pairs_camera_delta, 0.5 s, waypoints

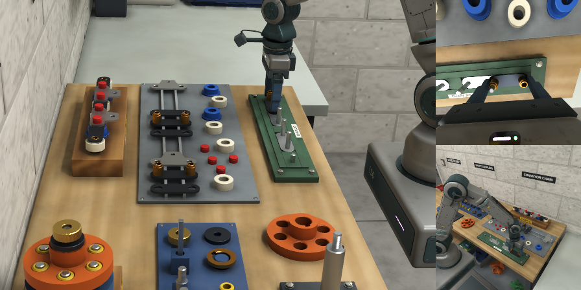R 129 -111 1739, -6 89 45, -9 -45 89, 81. Base. Camera 698, 5 -89 -44

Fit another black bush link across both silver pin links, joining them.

position x=+0 y=-11 z=-6 rotation rx=-0.1 ry=+0.0 rz=+0.0 grip=+15 | base forward=+0 left=+0 turn_left=+0.0
